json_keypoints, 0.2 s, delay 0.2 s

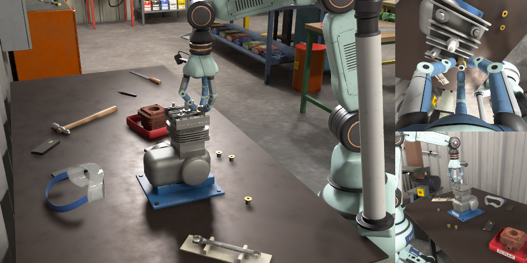R 373 146 265, 0 0 -100, -83 -55 0, 24, tips 0 -20 146, 17 10 146, -18 10 146. Base. Camera -22 1242 711, 32 -86 -41, -94 -34 0
{"arm": {"points": [373.5, 145.8, 384.9, 391.8, 158.3, 264.9, 354.9, 133.7, 264.9], "thumb": [0.0, -20.2, 146.1], "index": [17.5, 10.4, 146.4], "middle": [-17.5, 9.9, 146.4]}, "base": [0.0, 0.0, 0.000]}

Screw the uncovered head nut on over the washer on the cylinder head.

{"arm": {"points": [373.7, 145.4, 387.9, 387.8, 162.8, 267.9, 359.3, 128.3, 267.9], "thumb": [0.0, -20.1, 146.3], "index": [18.2, 11.1, 145.7], "middle": [-17.8, 9.7, 145.7]}, "base": [0.1, -0.1, 0.000]}
